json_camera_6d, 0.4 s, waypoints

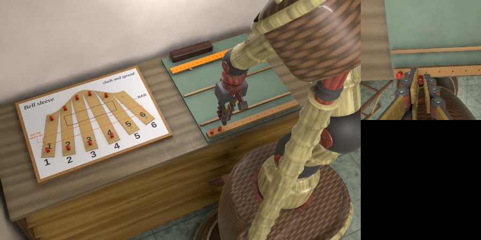R 153 -12 1470, -3 56 83, 91 -32 25, 8. Base. Camera 1291, 3 -57 -82
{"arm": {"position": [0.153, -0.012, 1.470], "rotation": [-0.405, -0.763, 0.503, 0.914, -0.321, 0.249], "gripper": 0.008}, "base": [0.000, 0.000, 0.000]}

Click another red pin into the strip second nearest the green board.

{"arm": {"position": [-0.008, -0.028, 1.445], "rotation": [-0.407, -0.760, 0.507, 0.913, -0.321, 0.251], "gripper": 0.000}, "base": [0.000, 0.000, 0.000]}
